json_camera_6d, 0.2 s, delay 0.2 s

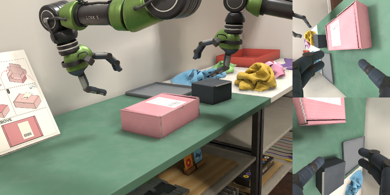R 209 -117 1159, -53 60 60, -60 -76 24, 66, tips 0 -42 145, 12 41 147, -12 41 146. L -113 -55 1001, 70 45 55, -47 87 -11, 66, tips 0 42 146, 12 -41 146, -12 -41 147. Base. Camera 1189, -6 -96 -26
{"right": {"position": [0.209, -0.117, 1.159], "rotation": [-0.601, 0.236, -0.764, -0.602, -0.762, 0.238], "gripper": 0.066, "thumb": [0.000, -0.042, 0.145], "index": [0.012, 0.041, 0.147], "middle": [-0.012, 0.041, 0.146]}, "left": {"position": [-0.113, -0.055, 1.001], "rotation": [0.527, 0.186, -0.829, -0.475, 0.874, -0.106], "gripper": 0.066, "thumb": [0.000, 0.042, 0.146], "index": [0.012, -0.041, 0.146], "middle": [-0.012, -0.041, 0.147]}, "base": [0.000, 0.000, 0.000]}

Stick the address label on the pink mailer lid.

{"done": true}
